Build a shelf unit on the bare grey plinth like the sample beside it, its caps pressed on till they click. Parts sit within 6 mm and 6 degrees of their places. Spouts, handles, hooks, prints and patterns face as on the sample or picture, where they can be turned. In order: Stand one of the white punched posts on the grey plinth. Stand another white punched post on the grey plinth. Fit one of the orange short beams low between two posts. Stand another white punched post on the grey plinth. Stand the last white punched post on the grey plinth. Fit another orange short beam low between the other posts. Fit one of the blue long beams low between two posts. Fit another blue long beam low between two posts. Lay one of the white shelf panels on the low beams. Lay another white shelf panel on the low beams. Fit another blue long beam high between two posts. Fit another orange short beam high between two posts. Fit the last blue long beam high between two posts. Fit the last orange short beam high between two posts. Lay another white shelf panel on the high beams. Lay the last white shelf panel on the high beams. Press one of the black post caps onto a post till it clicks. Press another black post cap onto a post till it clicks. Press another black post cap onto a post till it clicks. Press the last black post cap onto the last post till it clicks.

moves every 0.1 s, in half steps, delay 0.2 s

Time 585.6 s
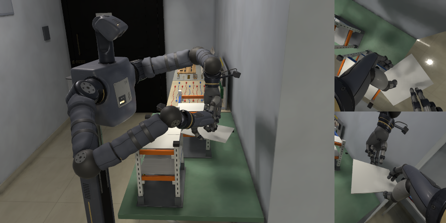C521 R530626512531588535576455546040t515519624i524574625m506574625r490540566l479539560e429628464 L539625540472569434468428438041t515481624i524425626m506425625r490460566l479461560e533576635

B500500511
B500500513
Lm500503500 B500500514
B500500516
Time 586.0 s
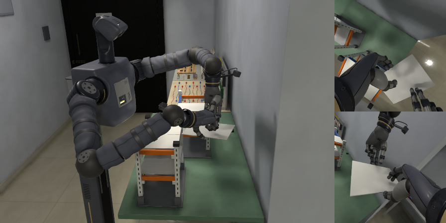C521 R532626516531588535575455548040t515519624i524574625m506574625r490540566l479539560e433628465 L541625543474569433469428437040t515481624i524426625m506426625r490460566l479461560e532576639

B500500517
Li500503500m501504499 B500500517
B500500516
B500500516
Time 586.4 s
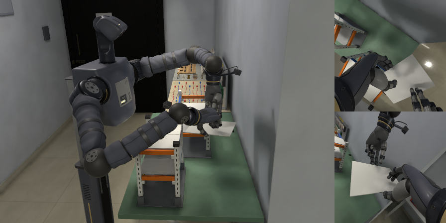C521 R536626521529588537573455552040t515519624i524574625m506574625r490540566l479539560e439628466 L543625550477569432472428436040t515481624i524426625m506425626r490460566l479461560e530576644

B500500515
Li499504500 B500500514
B500500512
Lm499503499 B500500510
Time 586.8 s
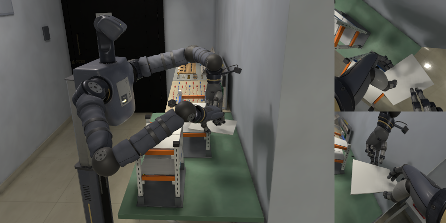C521 R540626527527588538570455555040t515519624i524574625m506574625r490540566l479539560e445628467 L545625556480569431475428435040t515481624i524426625m507426625r490460566l479461560e527576650

B500500507
B500500504
Lm500502500 B500500503
B500500510
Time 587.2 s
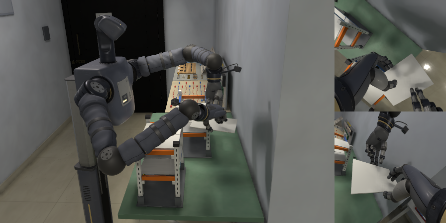C521 R542626531526588539569455557040t515519624i524574625m506574625r490540566l479539560e448628468 L546625559482569430477428434040t515481624i524426626m506426625r490460566l479461560e526576652

B500500526
R501500508 L498500500 B500500543
B500500551
R502498514 L501500506 B500500546
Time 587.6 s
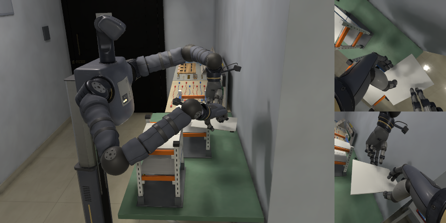C521 R546627539523588541564454562040t515519624i524574625m506574625r490540566l479539560e457628471 L548625568487570430482428433040t515481624i524426626m506426625r490460566l479461560e522576660

Li500504499 B500500531
R496498499 L494498491 B500500513
R494498491502500500500 L493498483 B499500510
B497500522
